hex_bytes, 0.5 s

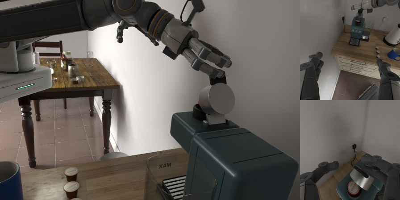R 162 87 451, 84 42 -35, -39 0 -92, 47, tips 0 -33 130, 12 31 130, -12 32 131. L -32 85 838, 41 60 -69, -85 -2 -53, 126, tips 0 75 145, 12 -74 147, -12 -74 147. Camera 423, 2 34 94, 100 -7 0

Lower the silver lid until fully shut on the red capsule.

55A60574A76C50C863A12800800800800800800800800800800800800800800800000800800800800800800800800800
